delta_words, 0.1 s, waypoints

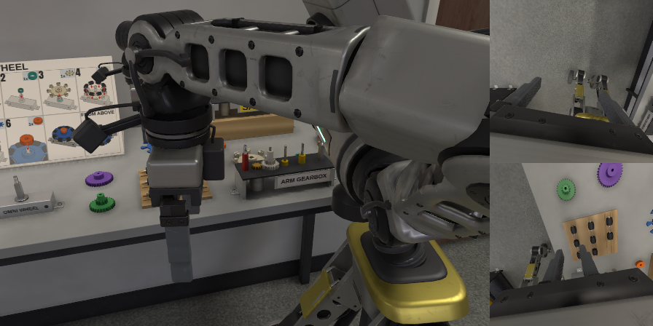R -220 360 842, 0 100 0, -26 0 97, 30. L -67 285 376, 0 100 0, -4 0 100, 110. Base. Camera 542, 0 46 89, 100 0 0

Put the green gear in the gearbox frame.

R left 29 down 11 near 5 cw 12 open 3 L right 0 B500500500
